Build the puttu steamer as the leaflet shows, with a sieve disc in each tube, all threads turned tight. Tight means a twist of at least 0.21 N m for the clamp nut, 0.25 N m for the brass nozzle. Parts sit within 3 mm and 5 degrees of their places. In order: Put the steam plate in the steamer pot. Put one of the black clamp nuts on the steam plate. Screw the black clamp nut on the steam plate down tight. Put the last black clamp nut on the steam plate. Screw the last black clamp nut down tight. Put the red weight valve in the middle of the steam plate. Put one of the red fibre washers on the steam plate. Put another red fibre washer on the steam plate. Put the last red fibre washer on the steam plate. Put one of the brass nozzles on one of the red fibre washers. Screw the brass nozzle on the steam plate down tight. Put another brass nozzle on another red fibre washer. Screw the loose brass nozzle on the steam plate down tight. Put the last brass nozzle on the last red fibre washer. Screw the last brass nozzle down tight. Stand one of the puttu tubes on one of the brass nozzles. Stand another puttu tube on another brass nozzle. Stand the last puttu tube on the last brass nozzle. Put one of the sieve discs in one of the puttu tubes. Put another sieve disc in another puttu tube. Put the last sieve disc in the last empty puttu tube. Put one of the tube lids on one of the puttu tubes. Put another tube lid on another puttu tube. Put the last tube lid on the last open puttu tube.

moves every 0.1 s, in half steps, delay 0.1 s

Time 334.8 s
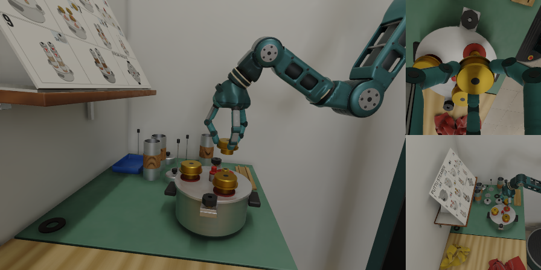C514 R519538385500600500594500466048t500471652i529517652m471517652e598503382

Ri482493494m518494494
R500500500i482493494m518494494
Ri482493493m518494494
R500500500i482493493m518494494
R500514500i482493494m518494494
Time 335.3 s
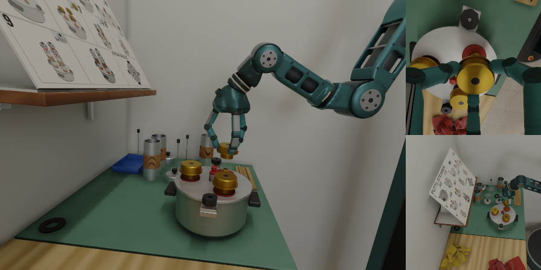C514 R519540385500600500594500466048t500471652i529517652m471517652e599503383

R500530500502500498500i482493494m518494494
R500538500i482493494m518494494
R500534500i482493494m518494494
R500528500i482493494m518494494
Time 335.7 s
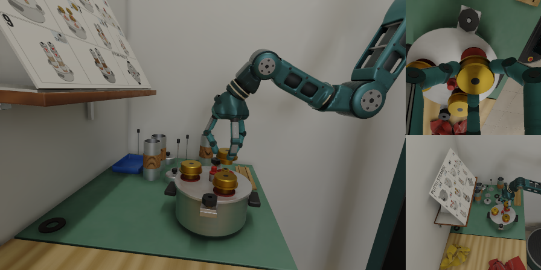C514 R519546385501600501594499466048t500471652i529517652m471517652e600503382

R500522500i482493494m518494494
R500514500i481493494m518494494
Rt500510497i481493494m518494494
R500502500i481493493m518494494
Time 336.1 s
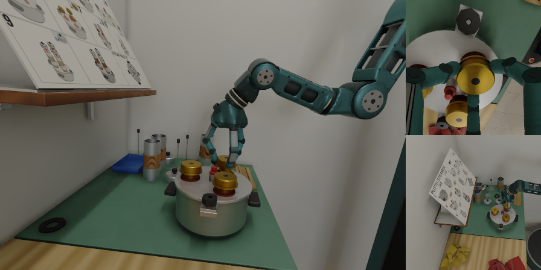C514 R519550385501600500594500466048t500471652i529517652m471517652e600503383

Ri481493494m518494494
Rt500509497i483494494m517495495
R500502500500512500500i484495495m516496495
R500502500500526500500t500508497i484495495m516496495
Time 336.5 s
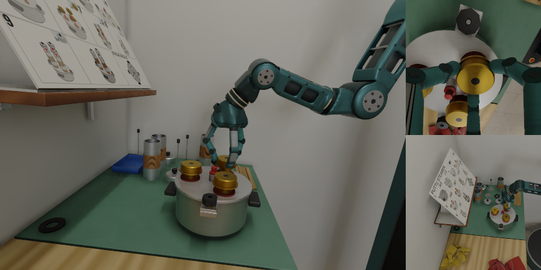C514 R519550385501600500594500465048t500471652i529517652m471517652e600503382

R500502500500536500500t500507497i485495495m515496495
R500502500500540500500t500507498i485495496m515496496
R500502500500540500500i485496496m514497496
R500502500500540500500t500507498i486496496m514497496
